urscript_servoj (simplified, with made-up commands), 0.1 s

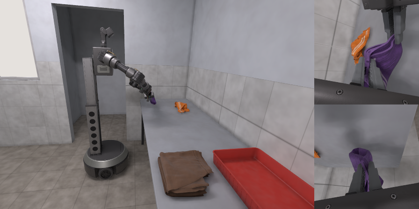R joints 61 34 -103 89 -14 -8 46, 557 -88 144, 33 65 -69, -94 23 -24, 9. L joints 57 18 -114 99 36 -56 -17, 557 -15 212, 80 -40 -44, -47 4 -88, 9. Torso joints 935. Base. Camera 186 -1798 638, 25 92 -30, 97 -24 4
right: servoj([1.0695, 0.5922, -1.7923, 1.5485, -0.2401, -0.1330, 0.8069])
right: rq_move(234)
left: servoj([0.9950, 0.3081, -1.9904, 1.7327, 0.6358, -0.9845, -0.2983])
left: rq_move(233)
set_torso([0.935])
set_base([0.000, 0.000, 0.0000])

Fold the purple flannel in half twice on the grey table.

right: servoj([1.0759, 0.5956, -1.7977, 1.5692, -0.2435, -0.1694, 0.7965])
right: rq_move(245)
left: servoj([0.9954, 0.3225, -1.9740, 1.7384, 0.5937, -0.9608, -0.2662])
left: rq_move(244)
